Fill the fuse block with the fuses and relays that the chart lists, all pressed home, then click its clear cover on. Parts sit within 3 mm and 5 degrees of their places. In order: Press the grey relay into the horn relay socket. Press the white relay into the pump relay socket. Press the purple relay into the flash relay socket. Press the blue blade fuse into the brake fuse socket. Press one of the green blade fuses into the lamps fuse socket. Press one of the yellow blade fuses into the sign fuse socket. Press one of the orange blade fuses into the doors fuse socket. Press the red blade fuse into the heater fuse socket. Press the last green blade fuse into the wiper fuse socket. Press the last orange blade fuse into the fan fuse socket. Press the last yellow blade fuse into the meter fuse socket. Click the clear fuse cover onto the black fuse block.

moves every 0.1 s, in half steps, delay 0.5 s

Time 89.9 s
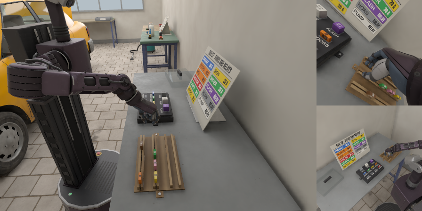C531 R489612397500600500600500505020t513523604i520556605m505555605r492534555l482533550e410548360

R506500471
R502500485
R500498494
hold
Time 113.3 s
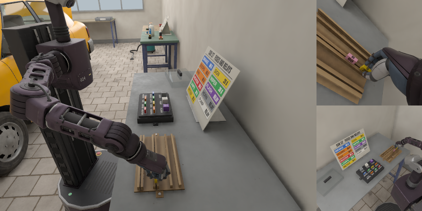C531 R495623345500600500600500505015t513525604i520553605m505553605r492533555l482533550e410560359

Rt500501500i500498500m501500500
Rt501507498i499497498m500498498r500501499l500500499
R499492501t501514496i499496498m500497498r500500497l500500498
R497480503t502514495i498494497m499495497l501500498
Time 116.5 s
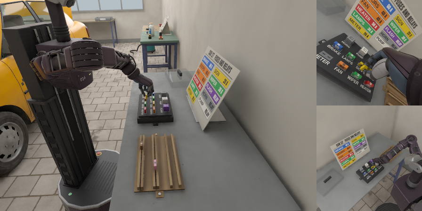C531 R482605456500600500600500505004t513529604i520546605m505546605r492535547l482535543e446537392

R498534518e512518525
R498532507
R499522501
R500510500
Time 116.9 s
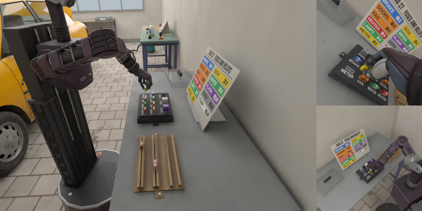C531 R479606477500600500600500505004t513529604i520546605m505546605r492535547l482535543e454533416

R499504501
hold
hold
hold
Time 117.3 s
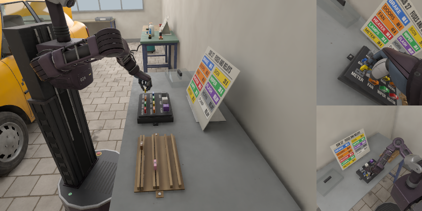C531 R479612481500600500600500505004t513529604i520546605m505546605r492535547l482535543e456536420

R500504500500502497500
R500508500
R499514501
R499516501t502513496r499501499
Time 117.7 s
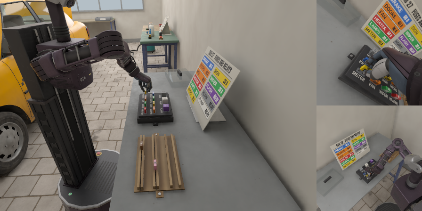C531 R479613481500600500600500505004t513529604i520546605m505546605r492535547l482535543e456537420

R499512501
hold
hold
Rt504524490i497488495m499490495r500500501l500500501
R497504503t506537478i495480490m499483489
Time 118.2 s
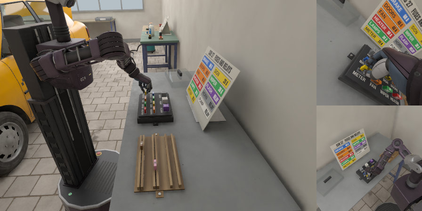C531 R479615481501600500600499504004t513529604i520546605m505546605r492535547l482535543e456538420

R497508503t507541471i494477487m499480486
R497514503t507541471i494476486m500479486
R497520500r500500499
R497524500l500500499
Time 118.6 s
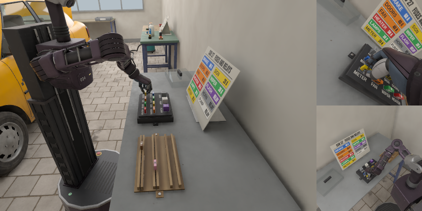C531 R479616481501600500600499504004t513529604i520546605m505546605r491536547l482535543e456539420

R497526500
R499530501
R499528501
hold
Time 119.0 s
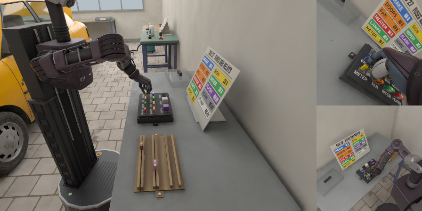C531 R479617481502600500600498504002t513531603i520546605m505546604r491536548l481535543e457540420

hold
R499508501t505533481i496482491m499484491
R499498501t501512496i499493498m500494498e498490504
R499496501t500499500i500501500m500501500
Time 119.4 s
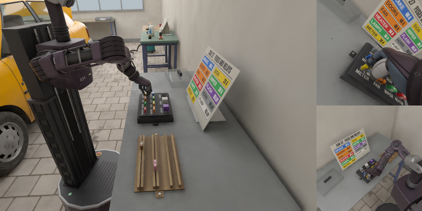C531 R479619481502600500600498504002t512531603i520546605m505546604r491536547l481535543e457542421

R499496501t500497500i500503500m500503500
R499496501t500496499i500505499m499505499
Rt500496500i500507499m500506500r500500503l501499503
Ri500505500m500504501r500499503
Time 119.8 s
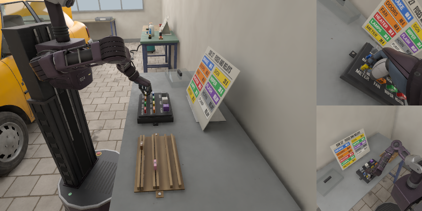C531 R479618481502600500600498504003t513531603i520546605m505546604r491536547l481535543e457541421

Rr500498506l501498505
Rt500500501r500499503l500499502
R499492501r500500503
R499476501r500500502l500500501
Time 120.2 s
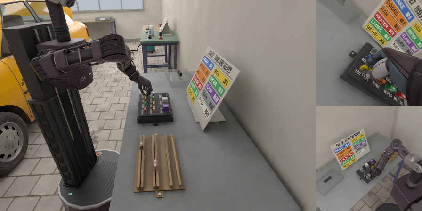C531 R479618481501600500600499504009t513528604i520549605m505549605r491536547l481535543e457540421

R499462501l501499502
R499454501r500500502
R499458501l501500501
R499466501r500500501l500500501
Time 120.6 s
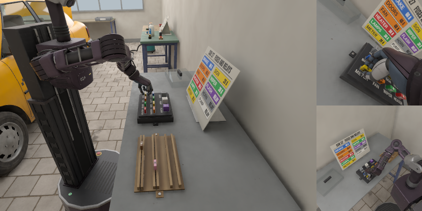C531 R479618481501600500600499504017t512525604i520554605m505554606r491534552l482533547e457540421

R500478503
Rl500500501
Rl500501501
R499500501
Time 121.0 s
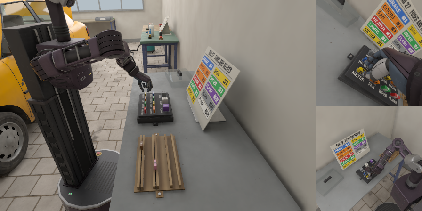C531 R479610481501600500600499504016t513525605i520554605m505554606r492534554l482532549e455534419

hold
B500501500
B499507502
B498519507
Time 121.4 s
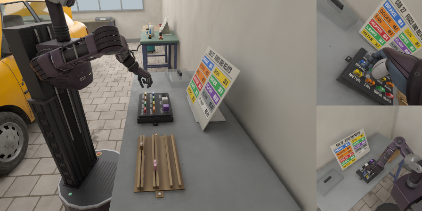C531 R479606481501600500600499504016t513525605i520554605m505554606r492534555l482533550e454533418

B497533512
B495546516
B494555519
B493562522
B493566524
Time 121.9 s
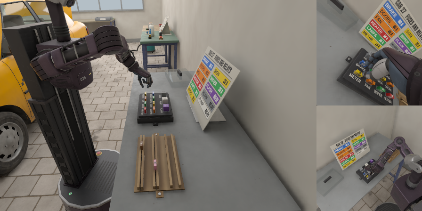C531 R479606483501600501600499505016t513525605i520554605m505554606r492534555l482533550e455533422

B492566524
B493563523
B494556520
B495548517
